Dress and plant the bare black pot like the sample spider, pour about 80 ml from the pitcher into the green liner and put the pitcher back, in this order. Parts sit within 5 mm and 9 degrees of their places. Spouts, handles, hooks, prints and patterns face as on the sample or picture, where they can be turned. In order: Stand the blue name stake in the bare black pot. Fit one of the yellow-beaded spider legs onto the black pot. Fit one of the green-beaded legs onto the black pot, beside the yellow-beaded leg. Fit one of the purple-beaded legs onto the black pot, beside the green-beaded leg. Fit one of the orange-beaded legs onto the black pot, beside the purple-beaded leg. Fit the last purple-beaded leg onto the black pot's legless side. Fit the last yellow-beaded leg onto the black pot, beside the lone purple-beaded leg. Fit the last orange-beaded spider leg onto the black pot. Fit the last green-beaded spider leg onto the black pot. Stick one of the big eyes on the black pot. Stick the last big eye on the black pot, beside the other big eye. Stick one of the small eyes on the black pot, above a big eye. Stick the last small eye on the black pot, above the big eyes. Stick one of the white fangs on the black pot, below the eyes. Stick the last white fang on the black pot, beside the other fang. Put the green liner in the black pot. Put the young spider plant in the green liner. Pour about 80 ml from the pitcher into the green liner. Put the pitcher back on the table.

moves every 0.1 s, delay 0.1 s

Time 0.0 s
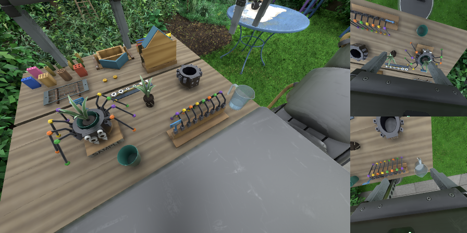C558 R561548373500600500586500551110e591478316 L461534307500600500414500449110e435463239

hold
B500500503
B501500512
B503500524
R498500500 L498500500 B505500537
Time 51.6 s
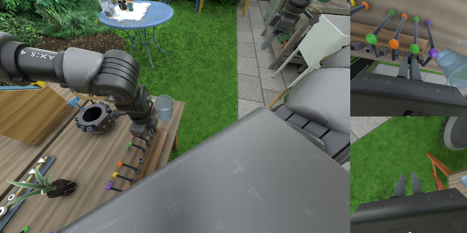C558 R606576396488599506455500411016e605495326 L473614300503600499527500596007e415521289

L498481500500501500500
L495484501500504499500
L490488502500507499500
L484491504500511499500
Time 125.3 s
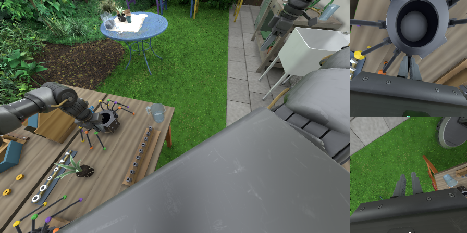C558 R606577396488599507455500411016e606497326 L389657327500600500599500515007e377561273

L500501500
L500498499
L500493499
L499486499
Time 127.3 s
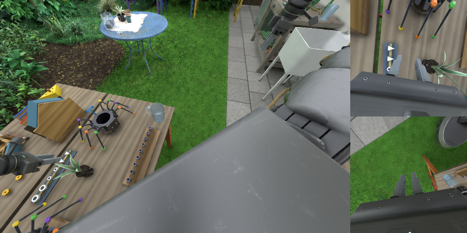C558 R606577396488599506455500411016e606496326 L355648283520591537594494466036e346557200

L472521455511512497500e504506471
L471522454511512496500
L471521455511513495500
L472521456511513495500
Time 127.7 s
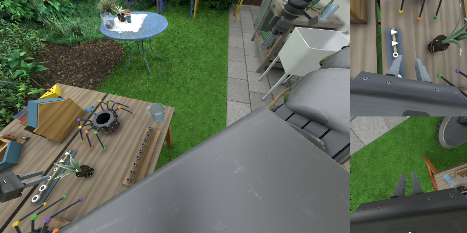C558 R606577396488599506455500411016e606496326 L342657263531583547586496449036e347560187

L474518461511512495500
L478515467510510496500
L484510477507507497500
L489507485
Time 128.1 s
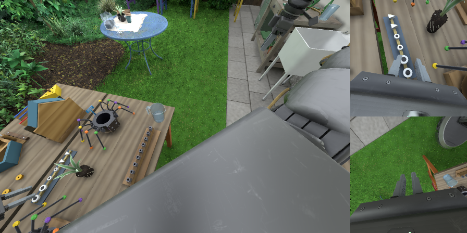C558 R606577396488599506455500411016e606496326 L332664247545573552576499435036e348567188

L494504492501501499500
hold
hold
hold
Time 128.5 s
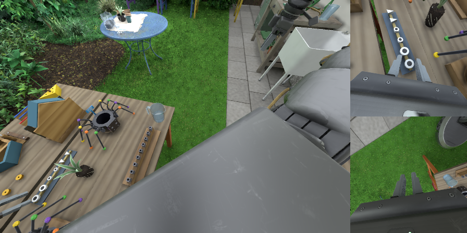C558 R606577396488599506455500411016e606496326 L329666243548570553574500433036e349571190

hold
L502503500
L504506499
L506511499
L505513499
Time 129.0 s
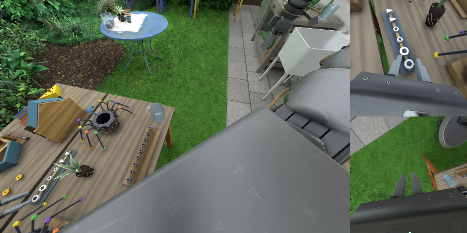C558 R606577396488599506455500411016e606496326 L329668243548570553574500433036e349571190

L504514499
L501511499
hold
L500502500
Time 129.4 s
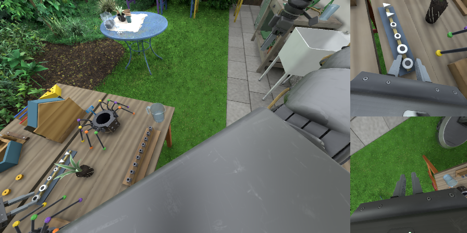C558 R606577396488599506455500411016e606496326 L331673243548570553574500433036e350575191

hold
L500500500499500501483
hold
L500500500500500500500
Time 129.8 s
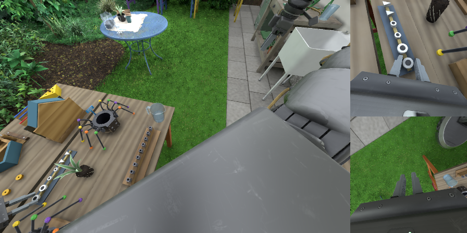C558 R606577396488599506455500411016e606496326 L331673243547571552574500433032e350575191

hold
L500497500
L500491500500500500491
L500481501500500501500
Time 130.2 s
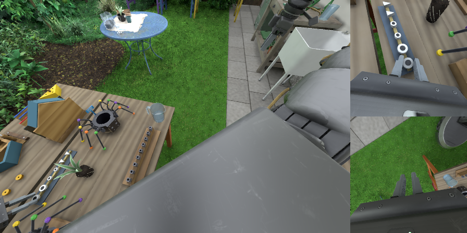C558 R606577396488599506455500411016e606496326 L331673243547571552574500433027e350575191

L501470504500500502500
L504461509501502504500
L508454515502505508500
L513452521502507512500
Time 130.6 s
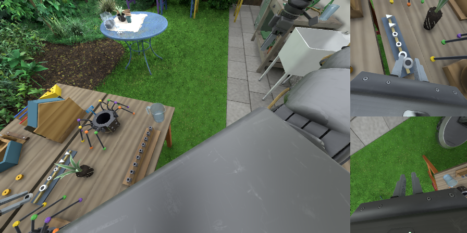C558 R606577396488599506455500411016e606496326 L332661245545572553573504432027e348566186

L516454525503508515500
L519458529503509516500
L521462532504509517500
L525466536504509518500
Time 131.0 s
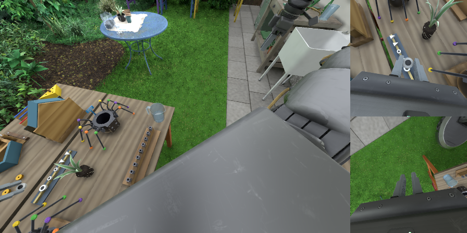C558 R606577396488599506455500411016e606496326 L338643255535579551563520425027e349554178

L528471537505508518500
L532474539505508517500
L535479539505508517500
Re500501500 L538484540505507517500e494492522
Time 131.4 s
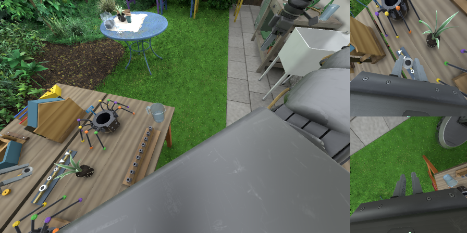C558 R606577396488599506455500411016e606496326 L349632270521582553547539421027e349551176

L540490540505507517500
L540495540505506517500
L541500539505506516500
L542505538506505516500
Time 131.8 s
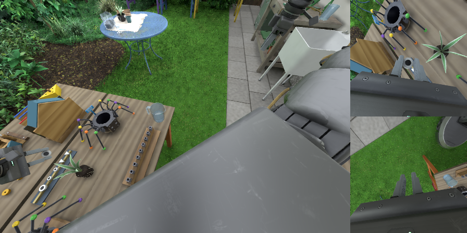C558 R606577396488599506455500411016e606496326 L365628285507582557529553420027e347548187

L543510537506505516500e498504560
L542514535505504515500
L541517535505504515500
L539521534504503515500
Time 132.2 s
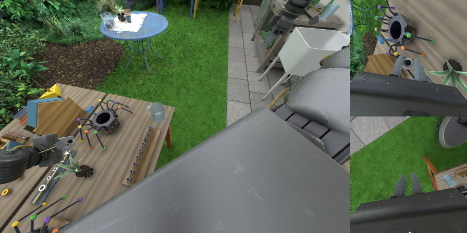C558 R606576396488599506455500411016e606496326 L381632300494578562512562423027e346549210

L539524534504503515500
L537527533505503515500
L535529533505503515500
L533532532505502515500e535535558
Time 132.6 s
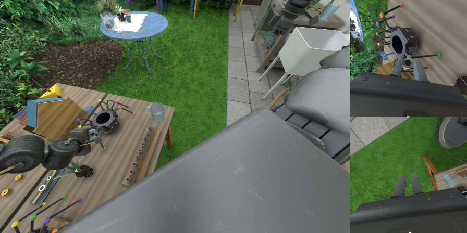C558 R606576396488599506455500411016e605496326 L396642313482572567495568427027e353559237

L530532532504501515500
L528535533504501516500e547527557
L524537534504501517500e554523556
L517534534504500516500e556518551
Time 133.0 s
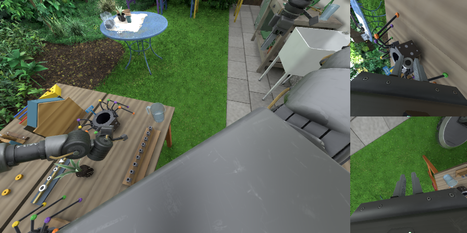C558 R606577396488599506455500411016e606496326 L408655326469563572479569431027e368572260

L510531531503500514500
L501523525502499510500
L494515517501499506500
L492506509
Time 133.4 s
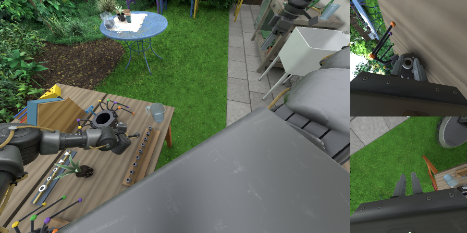C558 R606577396488599506455500411016e605496326 L412666337459553574468567433027e387579275

L494502504
hold
hold
hold
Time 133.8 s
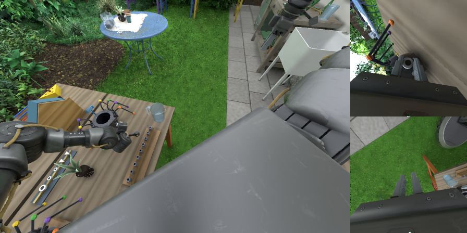C558 R606577396488599506455500411016e606496326 L410668339458553574467567433027e390580277

hold
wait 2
L495500503
L491500506
L489500507
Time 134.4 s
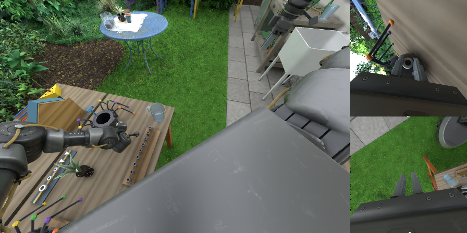C558 R606577396488599506455500411016e606496326 L410667340458553574467567433027e389579277

L490500505
L493500503
L495500502
hold
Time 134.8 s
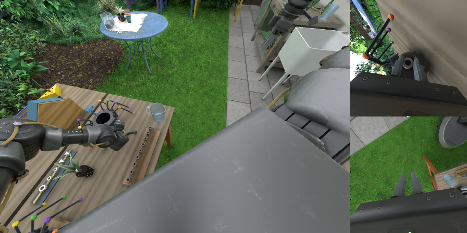C558 R606577396488599506455500411016e606496326 L406668342458553574467567433027e389577278

hold
hold
L497500501500500501509
hold
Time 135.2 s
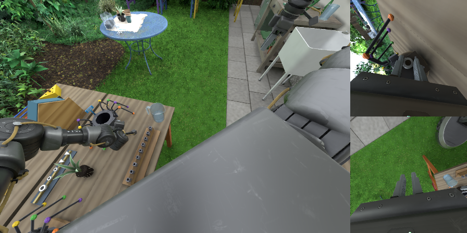C558 R606577396488599506455500411016e605496326 L406668342458553574468567433027e389577278

L496500501500500500509
L496500501500500500514
hold
L499500500
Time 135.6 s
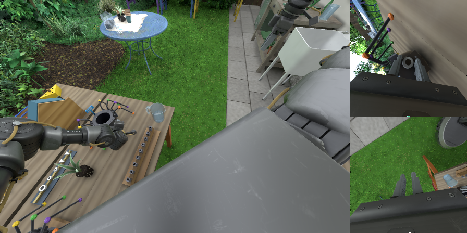C558 R606577396488599506455500411016e606496326 L405667342458553574467567433041e389576278

hold
hold
hold
hold
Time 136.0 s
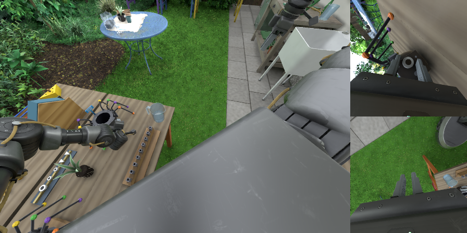C558 R606577396488599506455500411016e606496326 L405667342458553574467567433042e389576278

L503500498
L508500495
L513498491500500499500
L514494488500500497500
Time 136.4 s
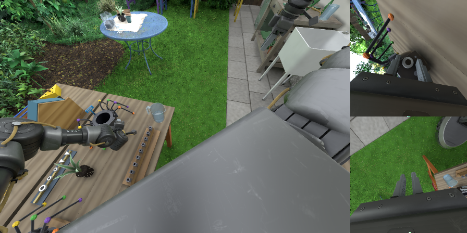C558 R606577396488599506455500411016e606496326 L406667341458553574467567433042e389577278

L509488484499499493500
L502482480498498488500
L493476477497497484500e458486470
L488473475497497481497e456481464
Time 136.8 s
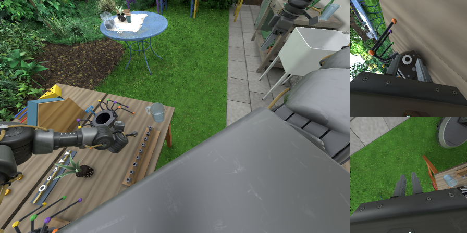C558 R606577396488599506455500411016e605496326 L410664337461556573472568432042e383576274

L482470472496497480500
L479469469496497480500
L474469467496496481497
L470470466496496481500
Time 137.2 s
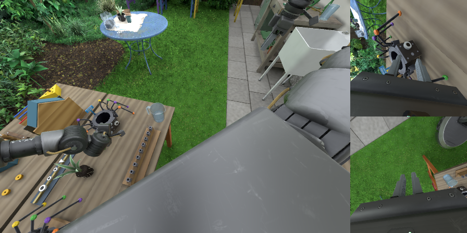C558 R606577396488599506455500411016e606496326 L404652325475569568495569428039e366567258

L467472465496496481500
L464474464495496482500
L463477463495496482500
L462480464496496483500
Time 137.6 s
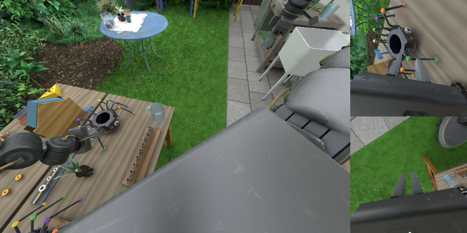C558 R606577396488599506455500411016e606496326 L391641311490577563516564425035e351556234

L460484464496495483500
L459487463496495483500
L459491463496495483500
Re500500501 L459494462496495483500e501495446
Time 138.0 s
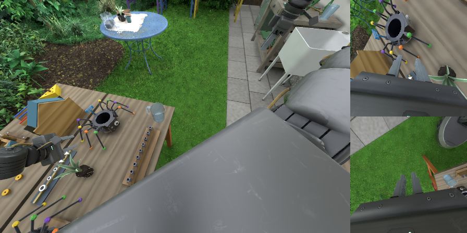C558 R606577396488599506455500411016e606496326 L376634297504581558534554423035e346550207

L459498462496495483500
L460501462495495483500
L461507462495494482500
L461510462496494482500
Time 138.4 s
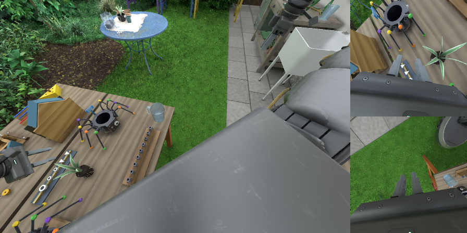C558 R606577396488599506455500411016e606496326 L360633282519581555550540423035e347550188

L463517462496493482500
L465521463496493482500
L468527465495493482500
L471531469496493482500
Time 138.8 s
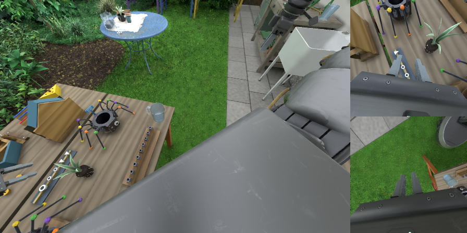C558 R606577396488599506455500411016e606496326 L345639268534578553565521427035e348553181

L476539472497494484500
L480543476497495488500
L486543482498497493500
L491539489499498497500
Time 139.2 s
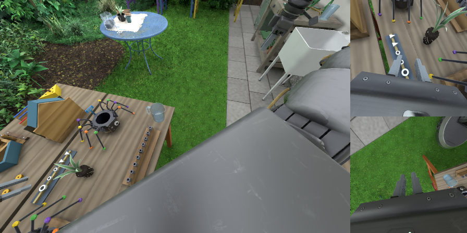C558 R606577396488599506455500411016e606496326 L336653256546572553573503432035e347560187

L497530495500499499500
L499520498
L500510499
hold
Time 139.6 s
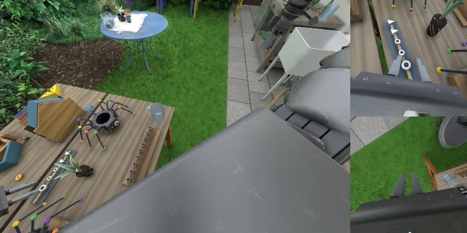C558 R606577396488599506455500411016e606496326 L333665253548570553574500433035e348569193

hold
hold
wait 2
L500503501
L500506501
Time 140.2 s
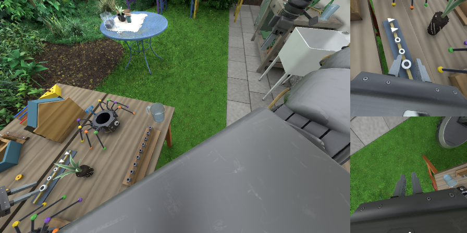C558 R606577396488599506455500411016e606496326 L333666253547571553575500433035e348570193

L500512501
L499515500
L500515500
L500510500
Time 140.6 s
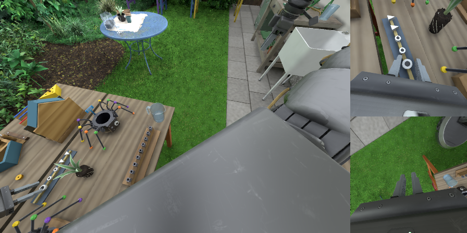C558 R606577396488599506455500411016e606496326 L333670253547571553575500433035e349573195

L500505500
hold
L500500500
L500500500500500500484
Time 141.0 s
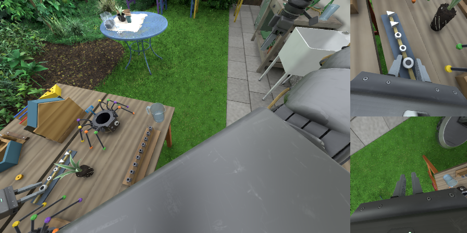C558 R606577396488599506455500411016e606496326 L333673253547570553574500433035e349576196

hold
hold
hold
L500499500
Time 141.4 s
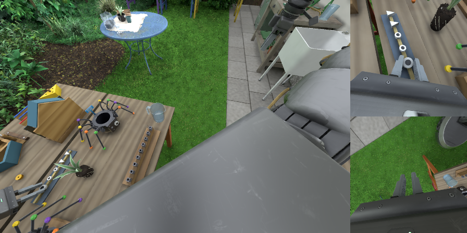C558 R606577396488599506455500411016e606496326 L333673253547570553574500433027e349576196

L500494500500500500492
L500487500
L502476501
L504466503
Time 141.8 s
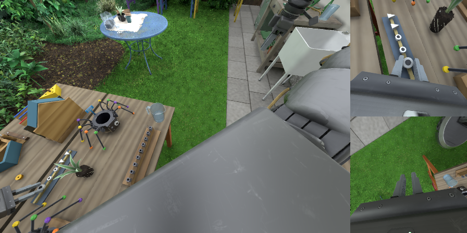C558 R606577396488599506455500411016e606496326 L333671254547570553575500433027e349574195

L509456509
L514452515500501500500
L521452520500502502500
L525456524501503505500
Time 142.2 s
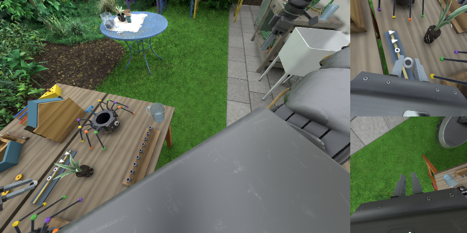C558 R606577396488599506455500411016e606496326 L337653258547571553574500433027e347562189

L529462528503505509500e501478487
L530468529504507513500
L530473530505509516500
L530478529505509517500
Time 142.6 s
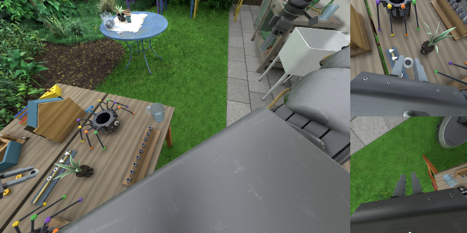C558 R606577396488599506455500411016e606496326 L347640267542574552570511429027e348553183

L531483529506508518500
L532486530506508518500
L533489531506507518500
L535492532506507518500
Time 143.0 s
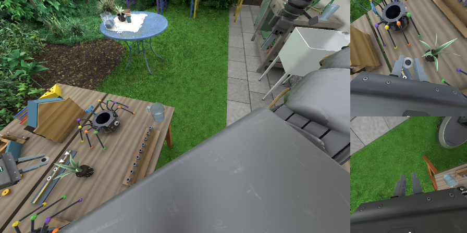C558 R606577396488599506455500411016e606496326 L360632280528579554554534423027e347551184

L537496533506507518500e496496531
L537500533506506518500e497496539
L538504533506506518500
L538507533506505519500
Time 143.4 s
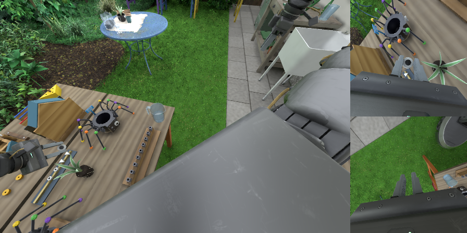C558 R606577396488599506455500411016e606496326 L374631293513580559537551422027e346549196

L537511532506505519500
L537515532506504519500
L536521531506504519500e513520566
L535524530506503520500
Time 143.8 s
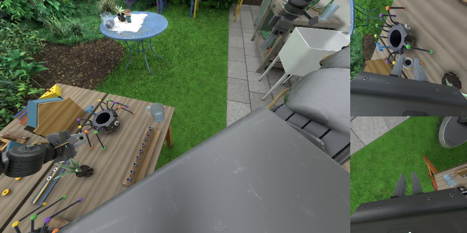C558 R606577396488599506455500411016e606496326 L389636305497576564517564425027e347553218

L533528529505503520500
L530530528505502520500
L527533527504502520500
L523535524504502520500e541528556
